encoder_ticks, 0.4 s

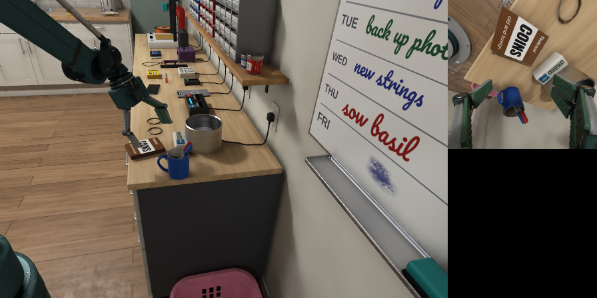R joints -14 8 131 -23 83 110, 672 39 116, 21 -34 -91, 97 -4 24, 144. Torso joints 21. Camera -29 -674 676, 73 42 -54, 52 -85 5
1890,2142,3544,1788,2991,3300,144,21

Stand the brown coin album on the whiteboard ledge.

1940,2146,3533,1959,2968,3345,158,21
